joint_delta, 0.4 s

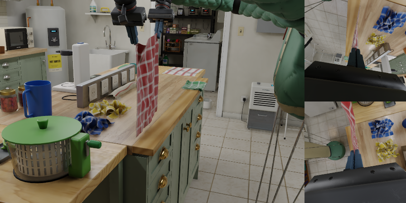R joints 102 62 -94 118 115 -68 -37, 671 -206 1305, 0 50 -86, 100 0 0, 2. L joints 112 47 -107 118 116 -55 -27, 672 63 1305, -1 -50 -87, 100 -1 0, 2. Torso joints 858. Base. Camera 255 1087 1400, 30 -91 -28, -95 -32 2

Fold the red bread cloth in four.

R507495497500491488513498 L511501507496508475502498 B500500500
